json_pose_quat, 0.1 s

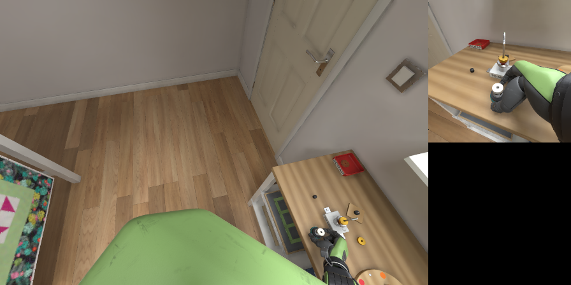R 351 -296 26, 38 39 -84, 73 -69 0, 29, tips 15 16 124, 15 77 125, 6 44 74, -10 40 66. Base. Camera 108 34 789, 44 26 -86, 51 -86 0
{"arm": {"position": [0.351, -0.296, 0.026], "rotation": [0.112, -0.881, -0.379, -0.261], "gripper": 0.029, "thumb": [0.015, 0.016, 0.124], "index": [0.015, 0.077, 0.125], "middle": [0.006, 0.044, 0.074], "ring": [-0.010, 0.040, 0.066]}, "base": [0.000, 0.000, 0.000]}

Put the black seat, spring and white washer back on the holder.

{"arm": {"position": [0.351, -0.296, 0.023], "ring": [-0.010, 0.040, 0.065]}}
